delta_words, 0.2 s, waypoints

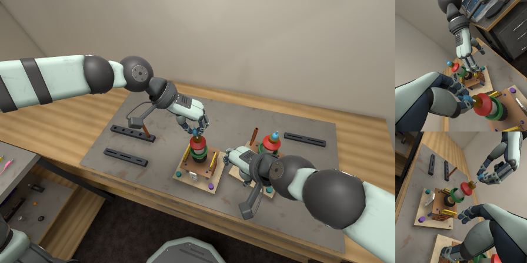R 70 471 179, 0 100 0, -51 0 86, 59, tips 12 4 104, 20 75 105, 5 75 105, -8 34 56. L -38 407 274, 4 100 -3, -100 4 9, 9, tips 14 -30 105, 20 -52 105, 6 -52 105, -8 -36 47. Base. Camera 675, -6 83 55, 100 7 0

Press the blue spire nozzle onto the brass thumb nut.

R right 0 open 1t500500500i500500500m500500500r500500500 L right 3 down 3 tipaway 0 close 9t501491497i499505498m500504498r500500500 B500500500
